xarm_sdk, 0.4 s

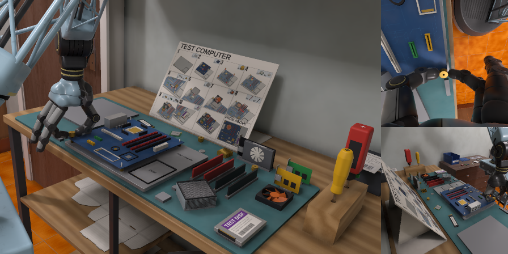R 408 382 42, -6 1 -100, -100 -5 6, 18, tips 0 -23 157, 30 99 175, 0 18 160, -30 95 177. Base. Camera 79 -598 514, 57 72 -39, 80 -59 8
arm.set_servo_cartesian([407.7, 382.0, 42.0, 176.5, 0.9, -86.9])
arm.set_gripper_position(98)
arm.move_thumb(0.0, -23.4, 157.1)
arm.move_index(30.3, 98.6, 175.1)
arm.move_middle(0.0, 17.5, 159.7)
arm.move_ring(-30.3, 94.7, 176.6)
base.move(0.0, 0.0, 0.0)

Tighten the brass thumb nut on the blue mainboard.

arm.set_servo_cartesian([408.3, 379.3, 42.7, 177.0, 0.9, -86.9])
arm.set_gripper_position(127)
arm.move_thumb(0.0, -24.7, 157.2)
arm.move_index(30.3, 115.5, 164.7)
arm.move_middle(0.0, 21.2, 159.6)
arm.move_ring(-30.3, 113.1, 166.5)
base.move(-0.2, 0.0, 0.0)
